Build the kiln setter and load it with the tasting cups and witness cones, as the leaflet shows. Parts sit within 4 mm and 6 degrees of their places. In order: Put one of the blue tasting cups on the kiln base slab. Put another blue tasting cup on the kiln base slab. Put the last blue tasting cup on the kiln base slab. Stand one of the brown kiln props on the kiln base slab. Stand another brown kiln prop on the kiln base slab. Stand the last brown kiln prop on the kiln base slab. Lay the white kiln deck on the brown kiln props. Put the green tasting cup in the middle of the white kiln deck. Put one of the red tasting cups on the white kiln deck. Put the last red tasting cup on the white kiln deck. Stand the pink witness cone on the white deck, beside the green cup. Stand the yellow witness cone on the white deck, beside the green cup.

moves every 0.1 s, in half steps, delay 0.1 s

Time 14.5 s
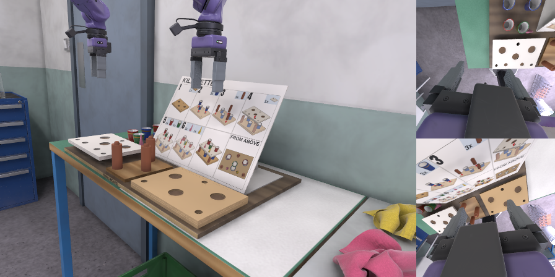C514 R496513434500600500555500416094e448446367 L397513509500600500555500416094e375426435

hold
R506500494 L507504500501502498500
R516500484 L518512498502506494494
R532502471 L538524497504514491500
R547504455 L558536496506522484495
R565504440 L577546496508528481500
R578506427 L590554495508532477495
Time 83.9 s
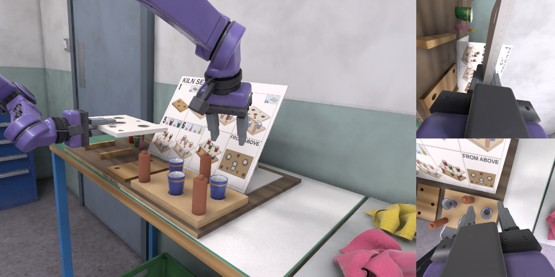C514 R514536393516588545594501465052e453470305 L434542447569502572501400501017e345536475

R562512393509484497500 L595476402e600548413
R561522394509484497500 L596484400e600536408
R558530399509484497500 L597488402e598522404
R552536412509486497500 L598492400
R538540432507490497500 L597494402
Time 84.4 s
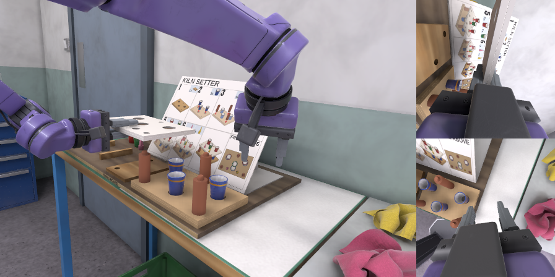C514 R527541371512584553597501476052e454481292 L455539426569502572501400501017e368544454

R523540458504494498500 L596496400
R511534481 L593498404
R502520494 L586500411e565474399
L574504422e551474409
L560512436e536478421
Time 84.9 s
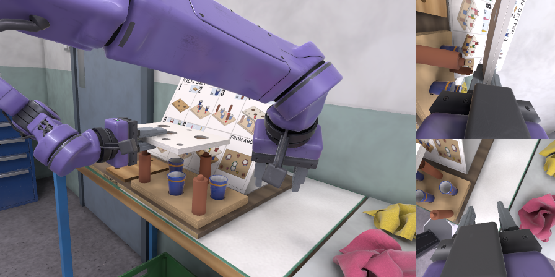C514 R531548365512583555598500479052e454485292 L476540406569502572501400501017e384540431

R497498501 L546520449e529478435
L536524461e523476451
L525520473
L514512486
hold
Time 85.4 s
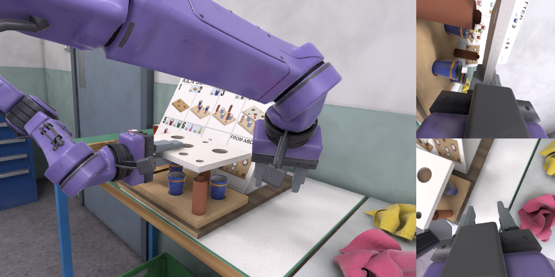C514 R531548365512583555598500479052e454485292 L484545397570502572501400501017e389535420

hold
hold
hold
L498496499504500498500
L498496499505500496500
hold
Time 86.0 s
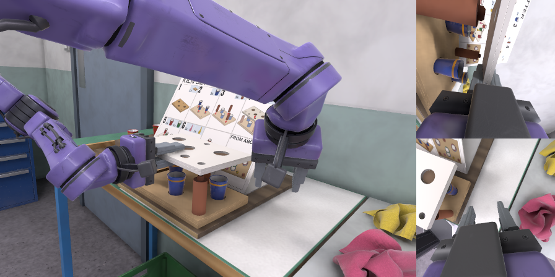C514 R530548365512583555598500479052e454485292 L484545397570501571501400501017e389535420

hold
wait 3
R497496501 L497494501
R496496499
hold
L497494501
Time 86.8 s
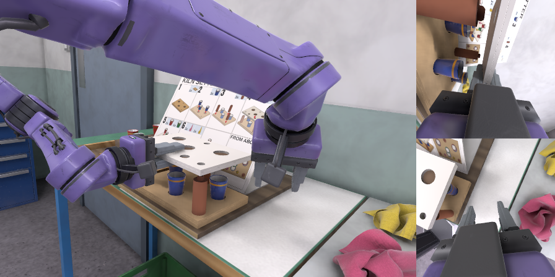C514 R530547365512583555598500479052e454485291 L484545397570500571500400500017e389535420

hold
hold
L498502499502500497500
L499510497
L499516497501502496500
L499516497
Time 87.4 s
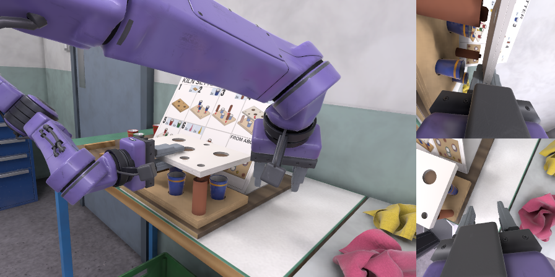C514 R530547365512583555598500479052e454485291 L484547397570500571500400500017e389535419

L498514499
L497512501
hold
hold
hold
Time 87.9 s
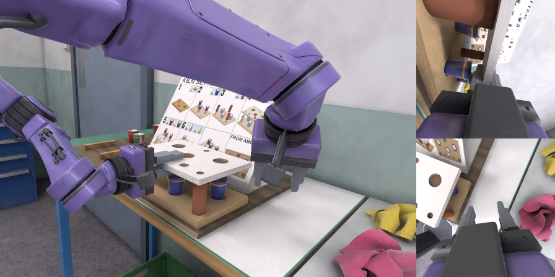C514 R530547365512583555598500479052e454485291 L484550397571500571499400500017e389536419

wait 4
L499498502500500500510
L500498500500500500508
hold
hold
R502492501 L493502500
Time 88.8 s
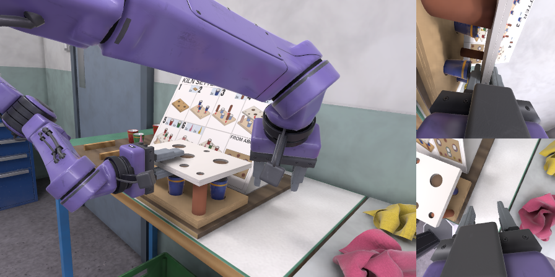C514 R530547365512583555598500479052e454485291 L484549397571500571500400500025e389536419

R502478501 L482502498
R500456500 L468502493
R498436499 L458500491
R498428499 L448500487
R499438502 L441500484e477526513
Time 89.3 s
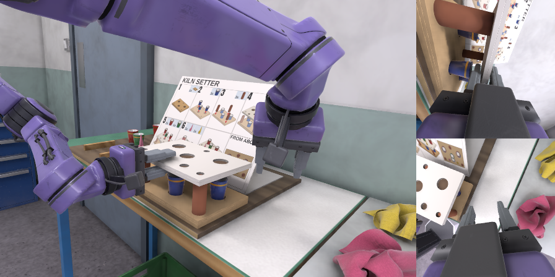C514 R530538365512583555598500479052e453481291 L477550395571500571499400500025e387538422

R499458502 L436500484
R499478502 L436498484
L447492489501500503500
R500498500 L468480493500502507500
L485466504497506515500
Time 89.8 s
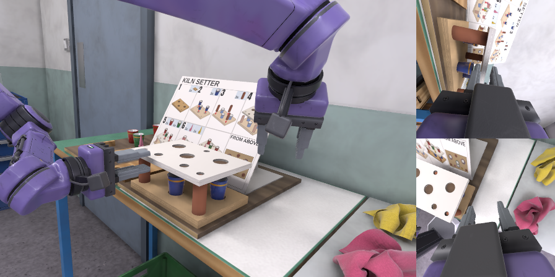C514 R530532365512583555598500479052e453478291 L465548392571501570501400500025e382543425

L487456515493510522500
L481458528490514529500
L470466540488518535500
L462476549488518540500e469510568
L457482558489520541500e462508571
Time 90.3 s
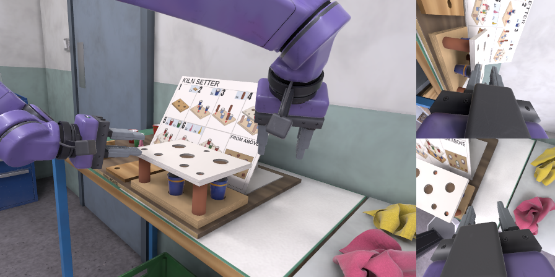C514 R530532365512583555598500479052e453478291 L460541398576523561525403506025e379544437

L453486560489520541500e462504568
L453488560489520541500e462498568
L452490561488520540500e464494565
L450494560487520542500e465490563
L450496560488520543500e464488560
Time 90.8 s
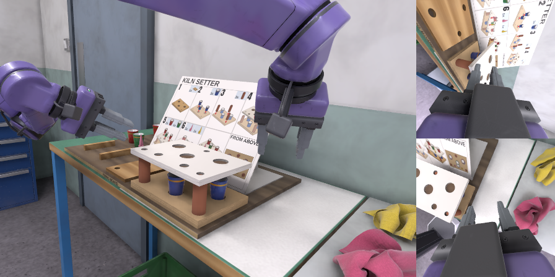C514 R530532365512583555598500479052e453478291 L450538411573551545554416508025e370544452

L447498561488518543500e465484556
L448500559488520543503e465480556
L450502556488520543500e470470562
L452506554488520543500e473456569
L453506553488518543500e472448570
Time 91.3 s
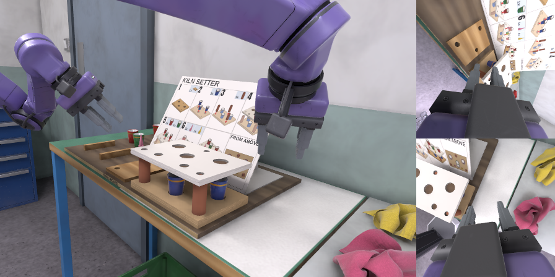C514 R530532365512583555598500479052e453478291 L439538424558576529579438503028e362539465

L453508553487518542504e467446567
L451508551487520542500e463446562
L450512553487520542503e459446557
L450512553488520543500e460444553
L450512553488520543503e460442548
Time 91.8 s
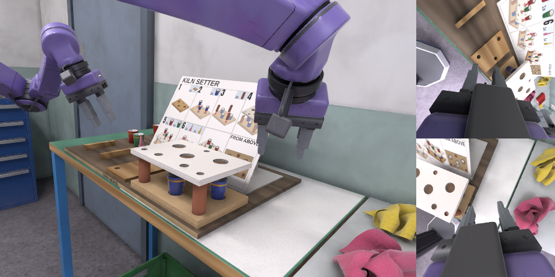C514 R530532365512583555598500479052e453478291 L429540434538591515593463496035e356529477

L448512552487520544500e461440544
L449510550487520542500e462440539
L452508547487518537500e467444531
L460506538489514531500e474454524
L470504530493510524500e484464516
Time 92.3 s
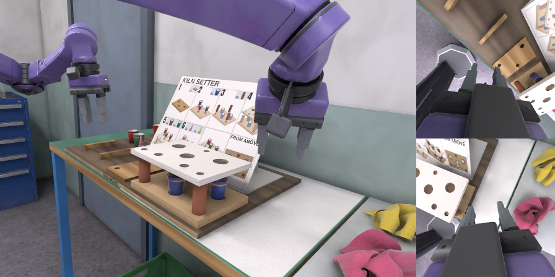C514 R530532365512583555598500479052e453478291 L417542446507600502598493482038e346515487

L482502519496508517503e491476511
hold
L496500502
hold
hold
hold
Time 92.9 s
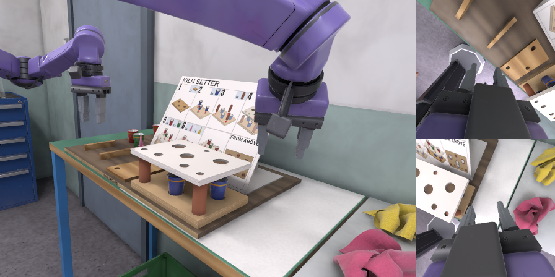C514 R530532365512583555598500479052e453478291 L415542449500600500598500479041e345511488

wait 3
R502500501 L502502501
hold
hold
L500502500
hold
hold
B501500500
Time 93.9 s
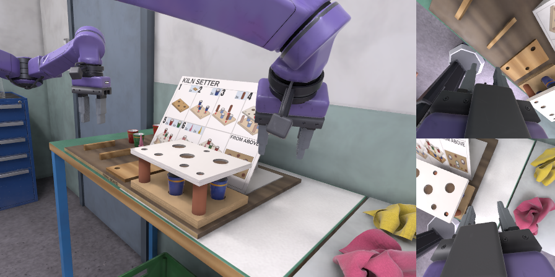C514 R530532366512583555598500479052e453478291 L415543449500600500598500479041e345512488

B509500500
B523500500
B539500503
B550501508
B556501508
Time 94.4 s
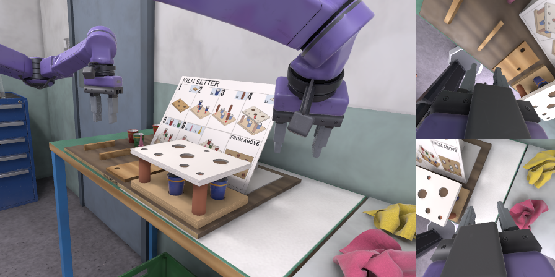C514 R543532369513583555597500478052e465478295 L429542453500600500598500478041e359512494

B555501506
B547501504
B534501503
B519501503
hold
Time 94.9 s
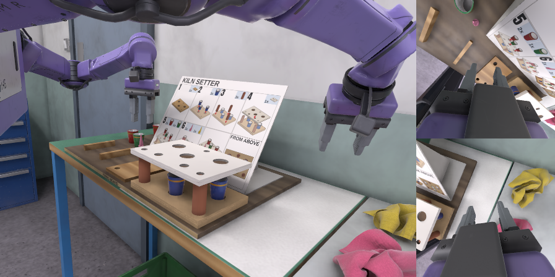C514 R564533380511583554598500479052e486478306 L449543464499600500598500479041e378512503

hold
hold
hold
hold
hold
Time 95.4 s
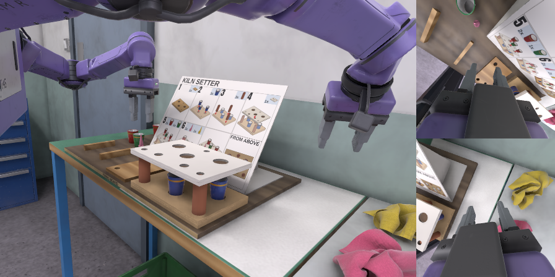C514 R563532380512583555598500479052e486478306 L448543464500600500598500479041e377512503

hold
hold
hold
hold
L501500503500500500503 B500500500
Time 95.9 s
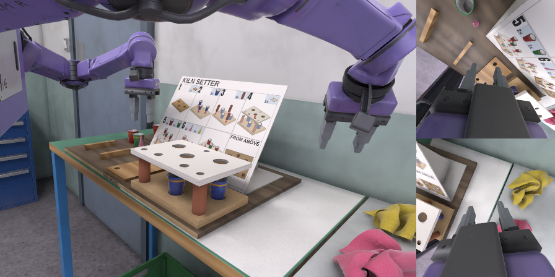C514 R563532380512583555598500479052e486478305 L448543463500600500598500479041e378512503

L494504516500496500500
L488508533500492500504e469482510
L478514558500486500500e447470515
L473520580500482500507e431458516
L465526602500476500500e419454513
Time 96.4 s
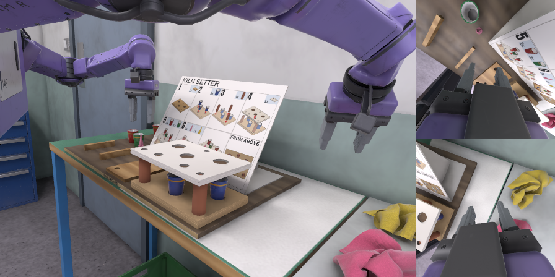C514 R563532380512583555598500479052e486478305 L445545472500600500599500486055e370507505

L462530614500474500506e417452509
L463532612500472500500e423460504
L468534599500476500500e442468500
L477538566500484500500e461484498
L487540537
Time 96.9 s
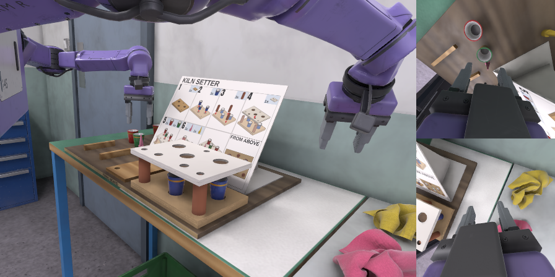C514 R563532380512583555598500479052e486478305 L438552493500600499600500503061e356500506

L494528513
hold
hold
L501500498
hold
hold
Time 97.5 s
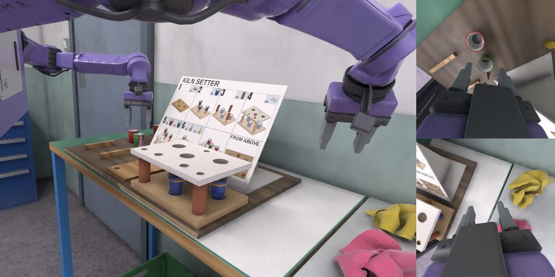C514 R563532380512583555598500479052e486478305 L437556496500600500600500505061e353500506

L500500500
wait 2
L500510500
L500522500
L500536500
L500544500
L501542498
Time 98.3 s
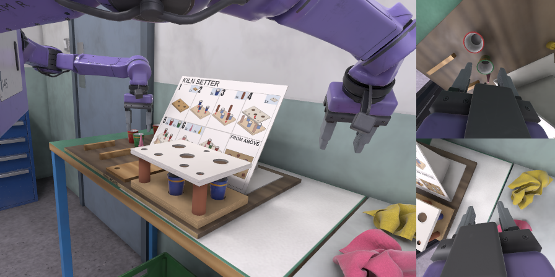C514 R563532380512583555598500479052e486478305 L437560496500600500600500505061e354501506

L499534497
L498522499
hold
hold
hold
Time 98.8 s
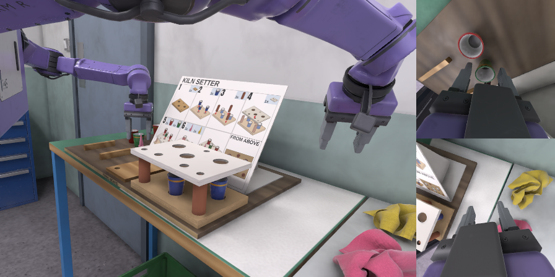C514 R563532380512583555598500479052e486478305 L437566496500600500600500505061e354502506

L500498500500500500460
L500498500500500500460
L500498500500500500460
L500500500500500500490
L500498500500500500490
L500484500500500500490
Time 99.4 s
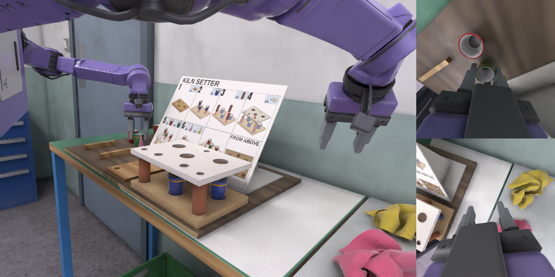C514 R563532380512583555598500479052e486478305 L437566496500600500600500505041e354502506

L501466498
L504438491
L507420478
L517412449
L526416421e548508503
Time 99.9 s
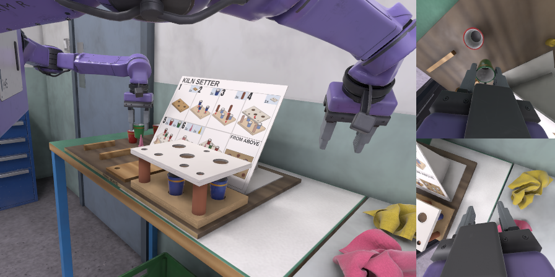C514 R563532380512583555598500479052e486478306 L438553492500600500600500505041e355499506

L539432399
L549448388
L556466384
L562478383
L565484382e619522474
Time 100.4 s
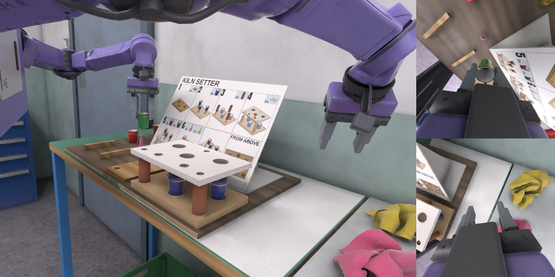C514 R563532380512583555598500479052e486478305 L449542468500600500600501505041e375503505

L566486383e621520463
L566486383e619512455
L566486383e615506447
L566486383e612502438
L566486383e608498428
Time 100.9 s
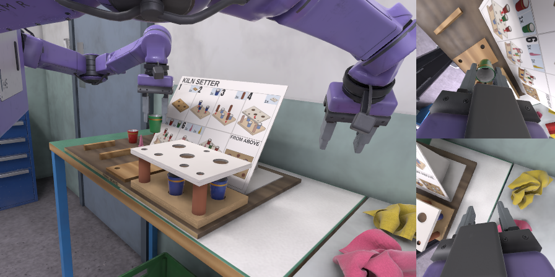C514 R563532380512583555598500479052e486478305 L464539443499600500600501505041e402505495

L566486383e601496421
L566486383e593494415
L566486383e588486408
L565486385e581484400
L562488393501500498500e569484401
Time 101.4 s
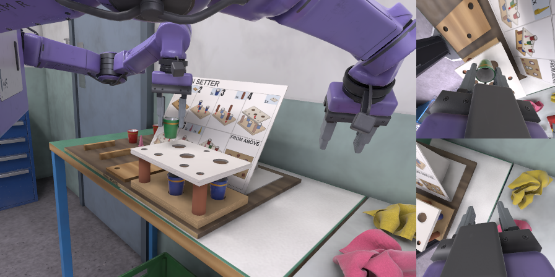C514 R563533380512583554598500479052e486479305 L478536417499600500600501505041e423503476

L555488404
L543492425
L532494449
L518496473
hold
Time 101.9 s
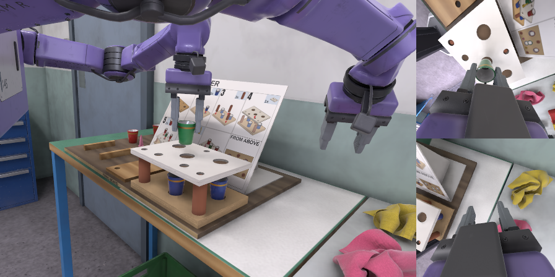C514 R563532380512583555598500479052e486478305 L487534401499600501600501505041e432500460

L501500498498500499500
hold
hold
hold
hold
L500510500
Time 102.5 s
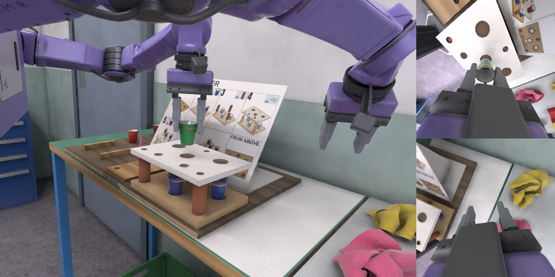C514 R563532380512583555598500479052e486478305 L488534401500600500600500505041e432500460

L501522498
L504532498
L504534498
L501532498
L500526500
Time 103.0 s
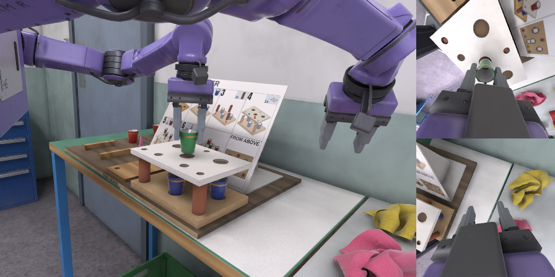C514 R563532380512583555598500479052e486478305 L488540400500600500600500505041e432503459

L497516501
hold
hold
hold
L500500500500500500520
hold
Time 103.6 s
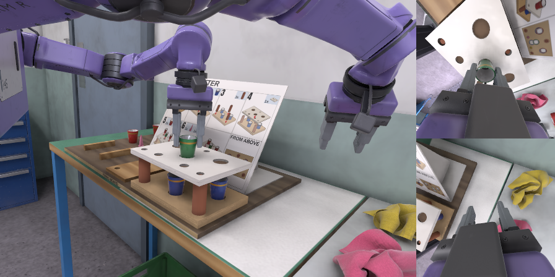C514 R563532380512583555598500479052e486478305 L488542400500600500600500505041e431505460

hold
hold
L500496500
L500484500
L500468500
L497444505
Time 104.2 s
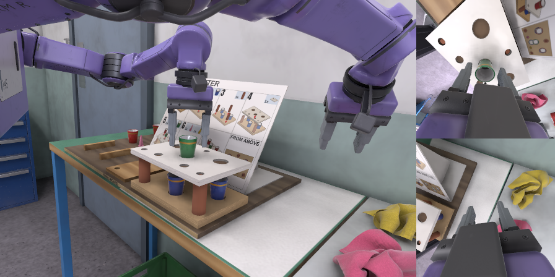C514 R563532380512583555598500479052e486478305 L488541400500600500600500505061e432503460

L492430516e501462513
L473444547498496499500e482480548
L456474579496494499500e461506580
L443504604493492500500e438530603
L439518613493492500500e424538606
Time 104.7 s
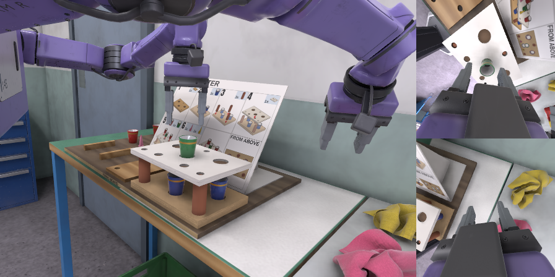C514 R563532379512583555598500479052e486478305 L483531409501600499600499507061e426501471

L436524614493492500500
L437526612494492501500
L437524612494492501500
L437524612496492499500
L436524614496492499500e392522567
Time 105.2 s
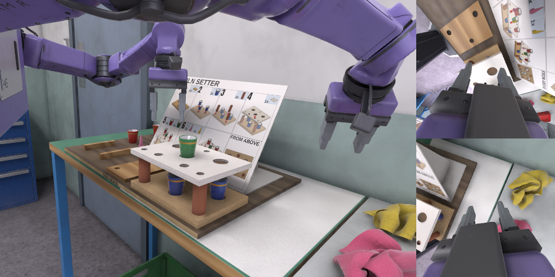C514 R563532380512583555598500479052e486478305 L470535434502600493599499513061e406507492

L437526612494492501500e389520558
L437526612494492501500e384514550
L437526612494492501500e379504544
L437524612496492499500e378488538
L437524612496492499500e377466533
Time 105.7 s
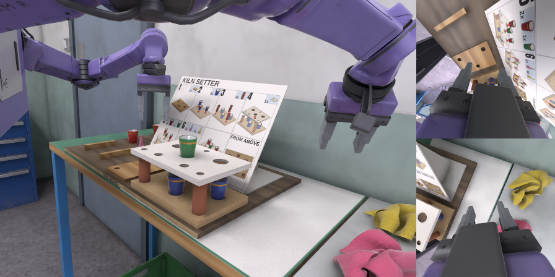C514 R563532380512583555598500479052e486478306 L456541458503599489598499519061e380510503

L437522612496492499500e382452525
L438524610494492501500e385442517
L438524610493492500500
L440522611493492500500
L438522610494492498500
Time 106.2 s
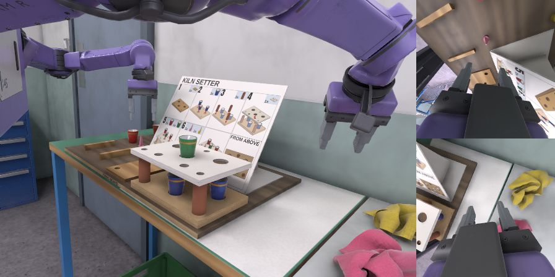C514 R563532380512583555598500479052e486478305 L442546483505599484597499525061e355499506

L439522609496492499500
L444526597496492499500
L453530584496494499500
L469534556
L484536530
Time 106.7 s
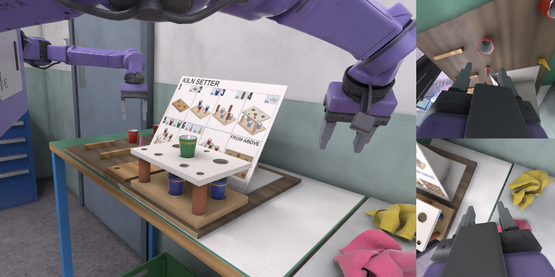C514 R563532380512583555598500479052e486478305 L430552505507598480595500530061e343493504

L495526511
hold
hold
hold
hold
hold
